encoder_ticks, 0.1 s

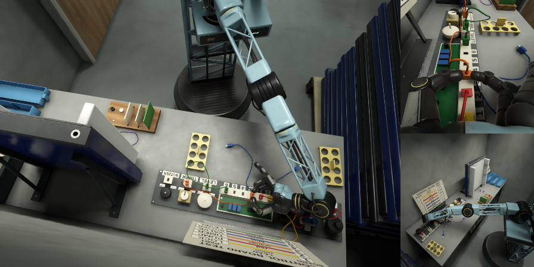R joints -9 91 26 23 -70 109 -138, 888 5 63, -32 -78 -54, -92 38 0, 14, tips 0 -21 157, 30 126 155, 0 16 160, -30 126 155. Torso joints 464. Base. Camera 993 -209 1140, -36 3 -93, 15 99 -3
1950,3078,2344,2305,1256,3292,478,14,0,-21,157,30,126,155,0,16,160,-30,126,155,464,0,0,2048

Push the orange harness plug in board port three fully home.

1951,3077,2344,2308,1255,3292,480,17,0,-23,157,30,126,156,0,17,160,-30,126,156,464,0,0,2048
